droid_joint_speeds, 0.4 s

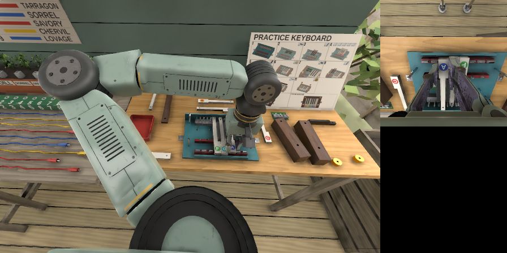R joints -48 108 74 138 66 87 89, 503 -131 62, 0 0 -100, 0 100 0, 22. Torso joints 573. Base. Camera 232 3 496, 62 2 -78, 4 -100 0

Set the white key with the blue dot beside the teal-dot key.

[0.00, -0.01, 0.04, 0.01, 0.04, -0.02, -0.01, 1.00, 0.000, 0.000, 0.000, 0.000]
